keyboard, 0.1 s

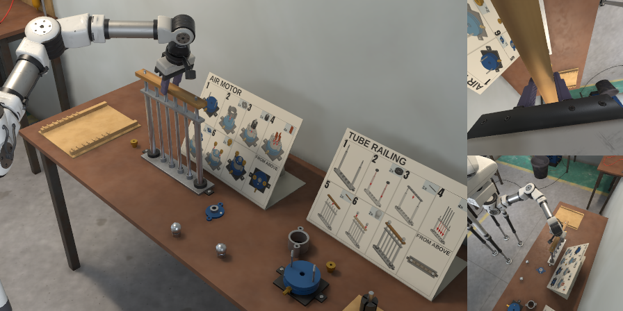R -197 804 1481, -25 93 25, -70 0 -71, 33. Base. Camera 1117, 0 58 81, 100 0 0

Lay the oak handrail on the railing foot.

> z14
